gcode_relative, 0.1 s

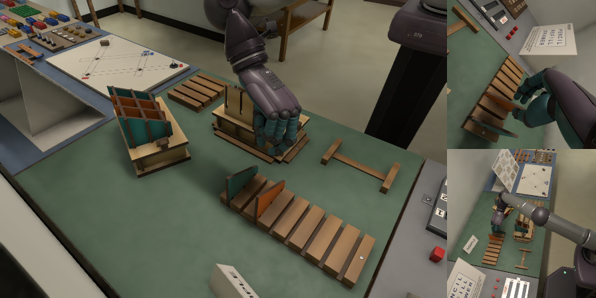R 679 -137 932, 22 1 -98, 1 100 1, 12, tips 15 33 125, 24 60 126, 6 60 125, -10 40 66, -21 39 60. Base. Camera 1015 41 1277, -55 -47 -69, -63 78 -2

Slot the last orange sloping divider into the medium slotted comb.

G91 G1 X4.9 Y3.7 Z-8.6 A-0.3 B0.2 C0.3 S12.7
